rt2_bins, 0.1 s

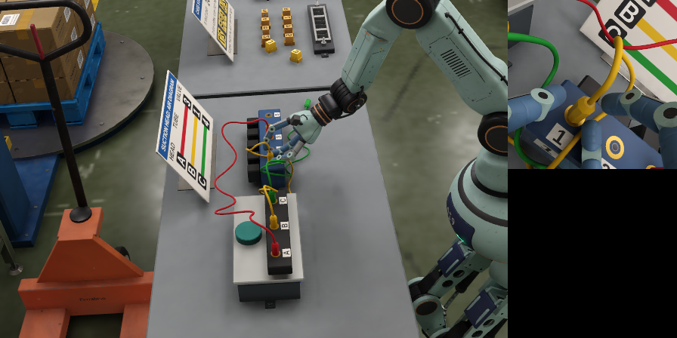R 488 -245 98, 84 2 -54, 4 -100 2, 29, tips 0 -34 147, 16 8 144, -14 7 145. Base. Camera 751 1121 1266, -11 -74 -66, -97 21 -7

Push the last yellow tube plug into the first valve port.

0 128 128 128 128 128 128 199 128 129 128 128 128 128 130 128 128 128 128 128
